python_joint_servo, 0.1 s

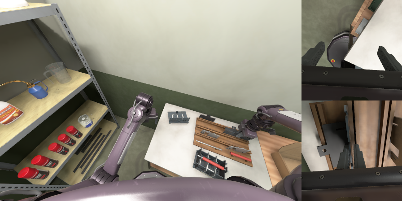R joints 70 73 -111 56 -52 16 15, 372 -641 756, 0 0 -100, -90 44 0, 8. L joints 13 -8 -29 100 -2 -115 32, 444 1 883, 0 0 -100, 0 -100 0, 110. Torso joints 744. Base. Camera 132 -9 1452, 65 -4 -76, -6 -100 0
right.servo_j([1.219, 1.282, -1.941, 0.975, -0.901, 0.282, 0.269])
right.gripper.move(0.008)
left.servo_j([0.218, -0.143, -0.508, 1.745, -0.038, -2.004, 0.560])
left.gripper.move(0.110)
torso.move(0.744)
base.move(0.000, 0.000, 0.000)

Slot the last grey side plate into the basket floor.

right.servo_j([1.219, 1.283, -1.941, 0.976, -0.901, 0.282, 0.269])
right.gripper.move(0.000)
left.servo_j([0.218, -0.143, -0.508, 1.746, -0.038, -2.004, 0.560])
